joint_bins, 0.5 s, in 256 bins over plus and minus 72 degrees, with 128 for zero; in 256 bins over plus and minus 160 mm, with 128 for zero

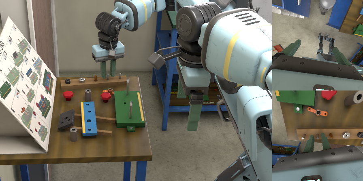R joints 114 74 -96 113 -94 83 -70, 438 -392 43, 0 0 -100, 94 34 0, 25. L joints 14 129 56 129 -38 90 -117, 285 230 335, 0 0 -100, 0 -100 0, 110. Torso joints 407. Base. Camera 486 960 876, -10 -83 -56, -100 9 5

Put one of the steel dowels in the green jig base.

127 127 128 127 127 128 128 0 128 128 128 128 128 128 128 255 128 128 128 128
